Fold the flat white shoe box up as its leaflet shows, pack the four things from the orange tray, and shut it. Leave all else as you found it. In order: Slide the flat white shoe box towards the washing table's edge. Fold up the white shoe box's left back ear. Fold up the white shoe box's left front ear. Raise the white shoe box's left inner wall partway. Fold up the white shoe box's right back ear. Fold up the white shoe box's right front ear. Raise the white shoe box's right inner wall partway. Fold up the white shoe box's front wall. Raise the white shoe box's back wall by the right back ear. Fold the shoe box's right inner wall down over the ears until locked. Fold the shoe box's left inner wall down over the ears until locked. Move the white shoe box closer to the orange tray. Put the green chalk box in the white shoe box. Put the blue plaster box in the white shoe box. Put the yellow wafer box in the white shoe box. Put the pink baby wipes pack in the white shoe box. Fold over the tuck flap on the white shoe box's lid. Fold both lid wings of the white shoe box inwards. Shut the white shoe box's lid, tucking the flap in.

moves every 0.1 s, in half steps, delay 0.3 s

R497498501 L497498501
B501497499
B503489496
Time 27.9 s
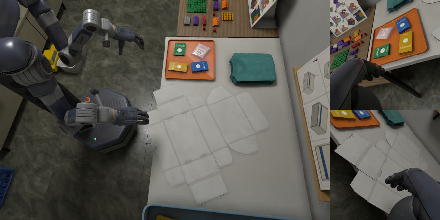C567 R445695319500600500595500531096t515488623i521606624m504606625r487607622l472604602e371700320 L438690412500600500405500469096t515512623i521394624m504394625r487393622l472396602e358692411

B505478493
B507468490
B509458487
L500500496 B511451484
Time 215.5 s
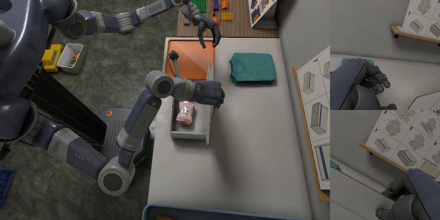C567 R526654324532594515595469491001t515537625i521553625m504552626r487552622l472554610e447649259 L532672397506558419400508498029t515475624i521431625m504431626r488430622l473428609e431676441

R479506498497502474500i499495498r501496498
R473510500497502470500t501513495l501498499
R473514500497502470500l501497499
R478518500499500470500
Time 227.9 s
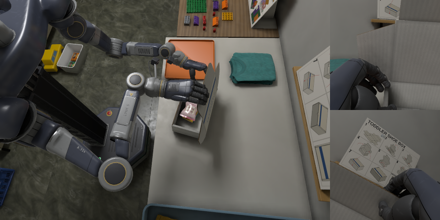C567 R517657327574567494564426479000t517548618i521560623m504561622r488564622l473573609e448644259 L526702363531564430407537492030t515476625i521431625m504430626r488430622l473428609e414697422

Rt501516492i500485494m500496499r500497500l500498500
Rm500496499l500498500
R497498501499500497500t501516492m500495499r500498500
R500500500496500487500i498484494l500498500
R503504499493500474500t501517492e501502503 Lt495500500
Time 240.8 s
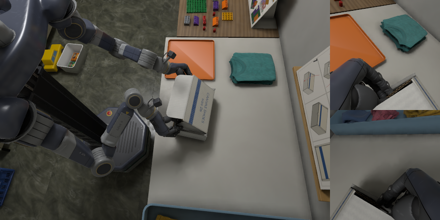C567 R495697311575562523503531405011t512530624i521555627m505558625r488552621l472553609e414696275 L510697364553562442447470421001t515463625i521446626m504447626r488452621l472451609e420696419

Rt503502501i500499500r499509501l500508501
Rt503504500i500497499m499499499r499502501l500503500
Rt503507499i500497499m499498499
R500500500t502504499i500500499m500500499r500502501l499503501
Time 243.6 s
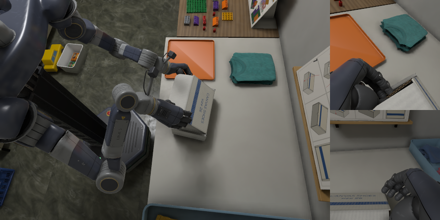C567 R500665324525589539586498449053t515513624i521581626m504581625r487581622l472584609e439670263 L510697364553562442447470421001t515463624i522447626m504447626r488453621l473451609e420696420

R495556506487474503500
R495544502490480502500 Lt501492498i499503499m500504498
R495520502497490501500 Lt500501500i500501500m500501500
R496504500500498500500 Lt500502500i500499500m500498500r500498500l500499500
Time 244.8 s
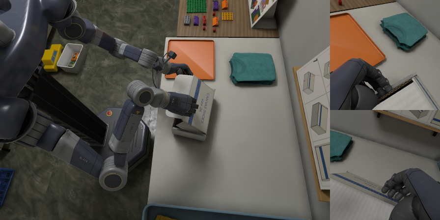C567 R501676330512594533596497473052t516513624i521581626m504581625r487581622l472584609e436672262 L510697363552562441447469421013t515467624i522439625m504438625r488447620l475445608e420696420

L499496502t500522499i500484500m501483499r500474500l500473500
L486494506t501534498i500477500m500481500r500466499l499460496
Rt499499500 L462492510t501540495i500475500m500480501r500462498l500478498
L459488529505506498500t502542492i500474500m500477501r500477500l499486497
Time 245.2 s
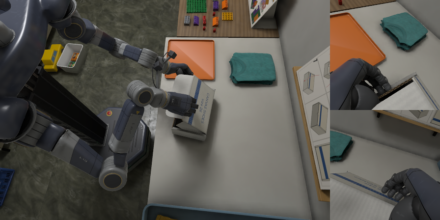C567 R501676330512594533596497473052t516513624i521581626m504581625r487581622l472584609e437672262 L510697364552562441447469421023t515470625i521434625m504432625r488438620l474430608e420695420

Rt500501500 L480488553512518499500t502529493i500481499m500479500r500487502l499495498e467502521
L503488566517528502500t502503501m500485500r499497502l499495497
L517488569520532501500t498491504i500497499r499498501
L536494554520532501500t498488505r500498500
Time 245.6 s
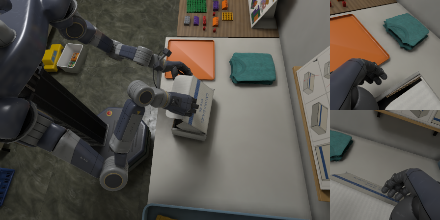C567 R501676329512594533596497473054t514512624i521581626m504581625r487581622l472584609e437672262 L504695370548564440442472423096t517523618i521397625m504401626r488396620l473399604e412698421

L560500528520532501500r500498500
Rt501501500 L580502505520532501500e578442546
L591504492520532501500e587436532
L593508484520530501500e588436513
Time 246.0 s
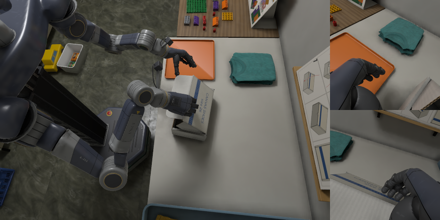C567 R501676330512594533596497473053t514512624i521581626m504581625r487581622l472584609e436672262 L509694381535572440427481434096t515514622i521395625m504394626r488393621l473399604e417692431

L594512478518528500500e585440496
L595516472516526499500e582442479
L594522464516524499500e581446460
L593526457514522498500e577448445
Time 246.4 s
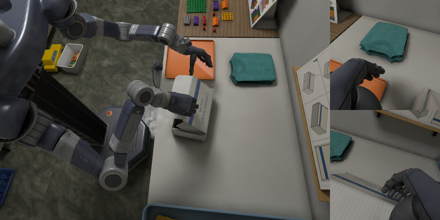C567 R501676330512594533596497473053t515513624i521581626m504581625r487581622l472584609e436672262 L529696379519581445413488451096t515512623i521395624m504394626r488393621l473399604e436678435

L592530455513520497500e574448428
L583530450512518499500e568446413
L566526439512516499500
L544520426510512498500
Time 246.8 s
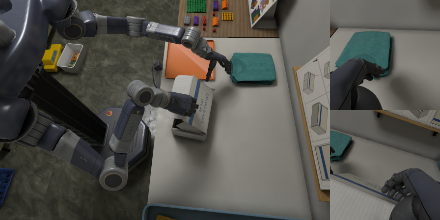C567 R501676330512594533596497473053t515513624i521581626m504581625r487581622l472584609e437672262 L549702372509587452406492468096t515512623i521395624m504394626r488393621l473399604e452666424

L507514410
L478508397
L464506393
L468504408
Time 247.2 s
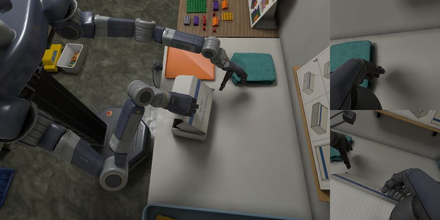C567 R501676330512594533596497473053t515513624i521581626m504581625r487581622l472584609e436672262 L562707358504590457403494478096t515512623i521395624m504394626r488393621l473399604e462658405

L480504450
Rt499500500 L491502487
hold
L497498501
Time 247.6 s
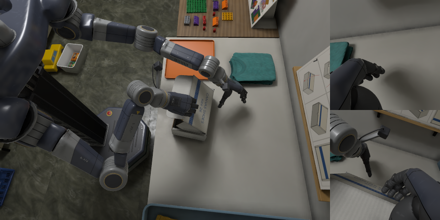C567 R501676330512594533596497473053t516513624i521581626m504581625r487581622l472584609e436672262 L557708338505590457403494478096t515512623i521395624m504394626r488393621l473399604e462659397

hold
hold
Rt500499500
hold
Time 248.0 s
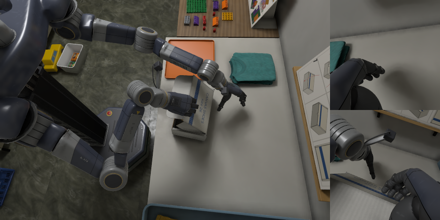C567 R501676330512594533596497473053t515513624i521581626m504581625r487581622l472584609e436672262 L556709337505590457403494477096t515512623i521395624m504394626r488393621l473399604e462659397

L496496503
R498498499
hold
hold
R492504503493500487500 L473498509e495510531
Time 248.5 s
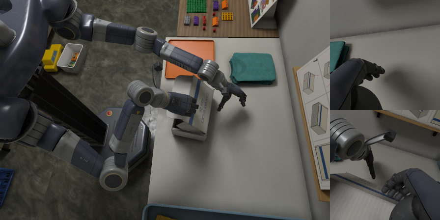C567 R501676329512594533596497473053t515512624i521581626m504581625r487581622l472584609e436672262 L556708337505590457403494477096t515512623i521395624m504394626r488393621l473399604e462659397

R487510504487502473500 L455498518
R484512505486502470500t500501500 L465500516
R486512506486502470500
R487514503484502470500e477518493
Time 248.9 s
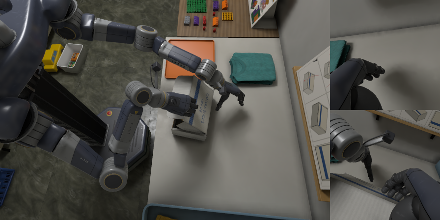C567 R500677329521594528595486473053t515512624i521581626m504581625r487581622l472584609e435674262 L552708339505590458403495477096t515512623i521395624m504394626r488393621l473399604e460661404

R489516504484500470500e478516491
R491520504483502471500t499500500e479516496
R496524504484504474500e484516501
R504528502483506480500
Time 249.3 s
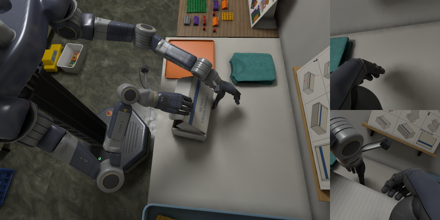C567 R498680330542589517589462476053t516513624i521581626m504581625r487582622l472584609e430678260 L550708340505590457403494477096t515512623i521395624m504394626r488393621l473399604e460662405

R514534498485506490500
R523530494494504508500
R529524492504502524500t499499500
R531520491508502533500
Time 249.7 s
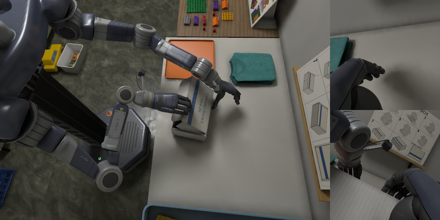C567 R500685330555583505582447478053t515513624i521581626m504581625r487582622l472584609e428681261 L550708340505590457403494477096t515512623i521395624m504394626r488393621l473399604e460662405

R529518492507500530500t499500500
R516510495504500518500
Rt499503500
Rt500505500i500498500l500494500
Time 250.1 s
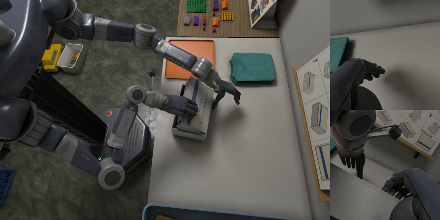C567 R505690329537593508591466476056t515510624i521581626m504581625r487582622l472584609e432678263 L550708340505590457403494477096t515512623i521395624m504394626r488393621l473399604e460662405

Rt501510500i500496500m500498500
R497506501499500497500
R490520502496500485500e481514493
R483532503494500472500t500505500r500499500e465526489
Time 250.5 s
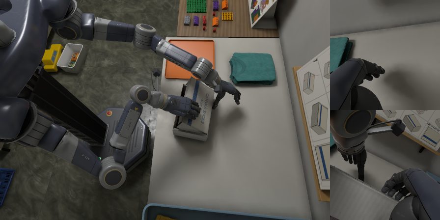C567 R506690328534594508592469475056t515510624i521580626m504582625r487582622l472579609e432678263 L550708340505590457403494477096t516511623i521395624m504394626r488393621l473399604e460662405

R480532504494500477500t500501500i500499500m500499500 Lt499501500
R482528504t500498500i500501500m500501500r500501500l500501500
R487518504501500507500t500498500 Lt499502500
R489510504504500520500i500501500r500501500l500502500
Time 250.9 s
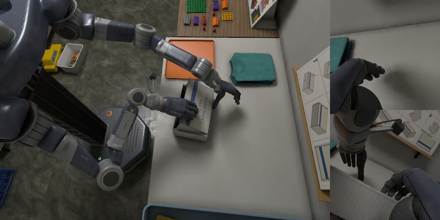C567 R503695329548588505586454477055t515511625i521580626m504582625r487582622l472578609e427682262 L550708340505590457403494477096t516511623i521395624m504394626r488393621l473399604e460662405

R487508503504500527500t500501500i500501500m500501500r500502500l500503500 Lt499502499
R485510504506500528500t500497500i500507500m500504500r500505500l500509500
R487516504507500526500i500508500m500504500r500505500l500511499
R487522504506500523500t500498500i500505500l500508499
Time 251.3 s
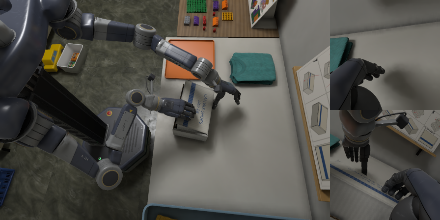C567 R501697329538592506591465477062t515508625i521583626m504586625r487584622l472580609e427682263 L550708340505590457403494477096t515512623i521395624m504394626r488393621l473399604e460662405

R489530504506500519500e501500503
R490534502505500516500i500499500e498500499
R493526501m499497501e497502501
R496506500t500494500i500506500m499502501r500506500l500505498 L501498507
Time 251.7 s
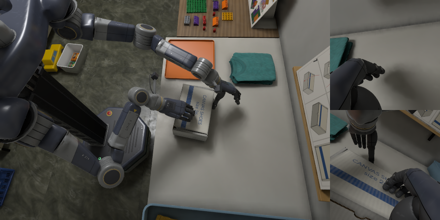C567 R498702330522597511595481475071t515505625i521589626m504592625r487589622l472591608e428682264 L550708340505590457403494477096t515512623i521395624m504394626r488393621l473399604e460662405

R494468495t500485499i500514499m499510500r500514500l500512495 L521498538t499502499
R491430482t500484498i500513499m499514500r500518500l499513494 L541498574
R484424452t500489498r501512500l500508496e504478470 L538498593t500500501
R472442423i500505499m500505500l500503498e475488447 L526498600
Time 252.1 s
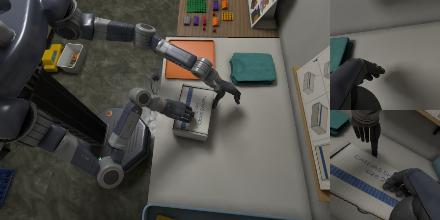C567 R497701330518598511596485475082t515499625i521595626m504596625r487596622l472596606e429681264 L552708343505590458403494477096t515513622i521395624m504394626r488393621l473399604e460662406

R464458406 L511494602501498498500
R464466402m500499500r500499500 L495488598
R466470402e438504449 L471482593500500500500e471512571
R469472410499500502500e441498452 L453474588e460514579
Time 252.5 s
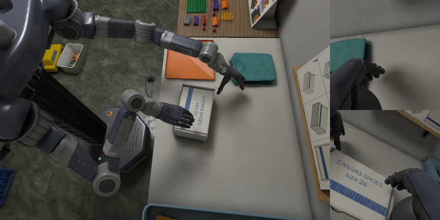C567 R492688315518598512596485475096t515488623i521606624m504607625r488608622l473603603e424679255 L559708364505590458403495477096t515513623i521395624m504394626r488393621l473398604e458661413

R480482447 L444470584e453518575
R491494482 L444472575e452518563
L465484547
L486494515
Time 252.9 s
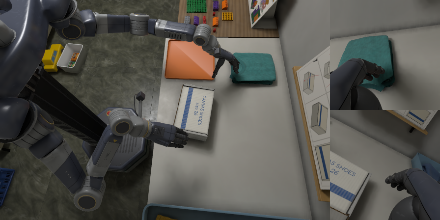C567 R486683297517598512596486475096t515488623i521606624m504607625r488607622l473602604e412680245 L551703384506590458403495477096t515513623i521395624m504394626r488393621l473398604e450665430

hold
L499498497
hold
hold
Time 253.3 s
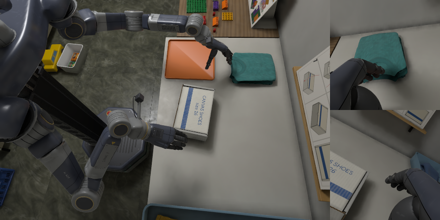C567 R486683297517598512596486475096t515488623i521606624m504607625r488607622l473602604e412680245 L547701390505590458403495477096t515513623i521395624m504394626r488393621l473398604e445667435

hold
hold
hold
hold
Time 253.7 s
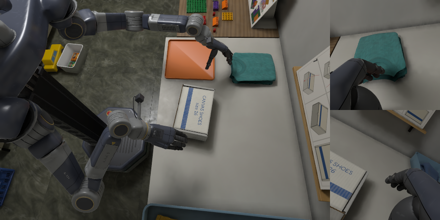C567 R486683297517598512596486475096t515488623i521606624m504607625r488607622l473602603e412680245 L547701390505590458403495477096t515513623i521395624m504394626r488393621l473398604e446667435

hold
hold
hold
hold
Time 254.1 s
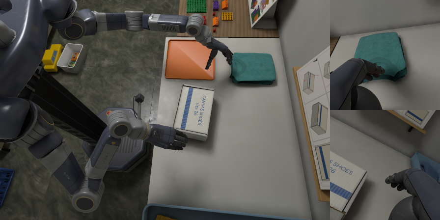C567 R486683297517598512596486475096t515488623i521606624m504607625r488607622l473602603e412680245 L547701390505590458403495477096t515513623i521395624m504394626r488393621l473398604e446667435

hold
hold
hold
hold
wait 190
done
